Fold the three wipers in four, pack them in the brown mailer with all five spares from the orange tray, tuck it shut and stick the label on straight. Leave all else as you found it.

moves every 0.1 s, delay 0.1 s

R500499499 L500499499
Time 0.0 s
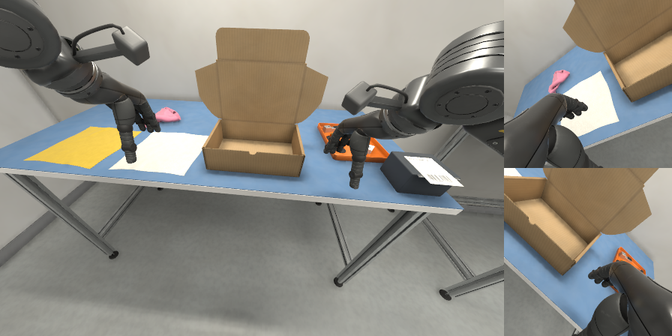C541 R551559322500600500493500600096t515488623i521606624m504606625r487607622l472604602e619544268 L445550326500600500508500400096t515512623i521394624m504394625r487393622l472396602e388537262 E496522

R500496498 L500496498
R500491498e498496500 L500491498501500500500e503499502
R500484497501500500500e497491498 L500483497e505496501
R500477497e497484496 L500477497e506490499
R500473497501500500500e496479495 L500473496e508484498
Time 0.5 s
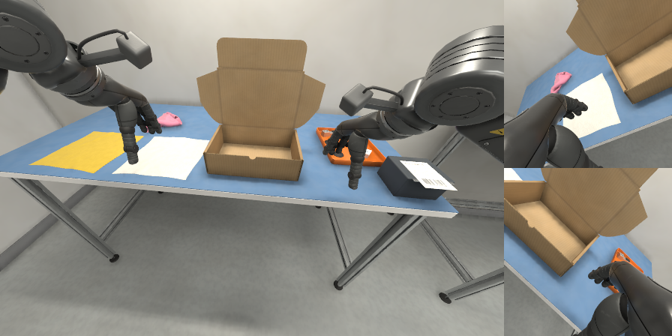C540 R551560323500600500493500600096t515488623i521606624m504606625r487607622l472604602e619546270 L445550327500600501508501400096t515512623i521394624m504394625r487393622l472396602e389540264 E496522

R499471498e495475495 L500471498e509481498
R499468499e495472494 L500469499e509478497
R500471499e496473494 L500471499e508478496
R500474500e497475494 L500474499501500500500e506479495
R500478500e498477494 L500478500e505481495
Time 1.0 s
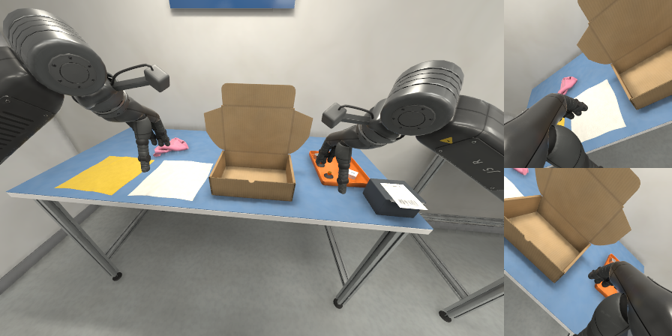C534 R550563335499600501493499600096t515488623i521606624m504606625r487607622l472604602e616552280 L444553338500600501508501400096t515512623i521394624m504394625r487393622l472396602e392548274 E496522

R500479500501500500500e498478494 L500480500e505482496
R500480499e498480495 L499480499e506483497
R499480499e497480495 L499480499e506483497
R499478499500500500500e497478495 L500478499500500500500e506481496
R500477499e497476495 L500477499e506479496
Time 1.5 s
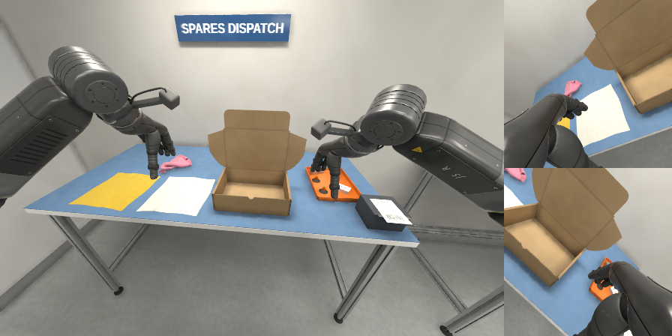C531 R549566344500600502493498600096t515488623i521606624m504606625r487607622l472604602e614555285 L443556347500600501508501400096t515512623i521394624m504394625r487393622l472396602e394553280 E496522

R500478499e498477495 L500478499e506480497
R500481500e498480496 L500481500e505483497
R500481500e497480496 L500481500e506483498
R500479500500500500500e497478496 L500479500e506482498
R499477499e497477496 L500478499500500500500e506481498
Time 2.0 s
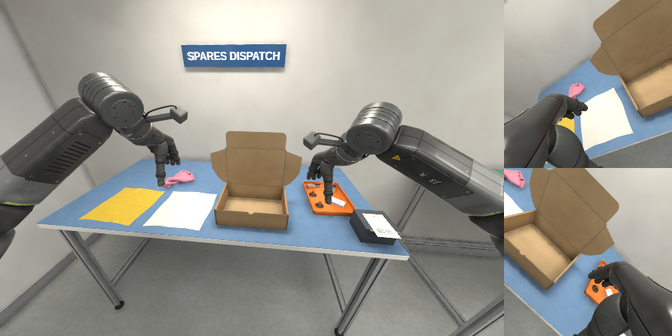C528 R549569350500600501493499600096t515488623i521606624m504606625r487607622l472604602e613555289 L443559354500600501508501400096t515512623i521394624m504394625r487393622l472396602e396555285 E496522

R499478499e497478497 L499478500e507482498
R500478499500500500500e497477497 L499479500499500500500e507482499
R500480500e498479497 L500480500e507484500
R500484500e498483498 L500485500e506489500
R500490500500500500500e499487498 L500490500e505495500
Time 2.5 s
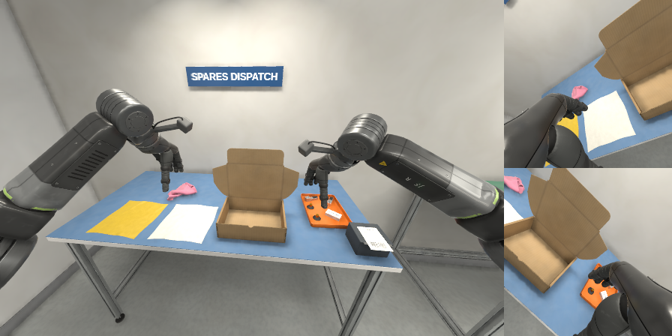C525 R548572357500600501493499600096t515488623i521606624m504606625r487607622l472604602e611558293 L442562360500600500508500400096t515512623i521394624m504394625r487393622l472396602e398560291 E496522

R500495500 Le505501501
hold
hold
hold
L499498498
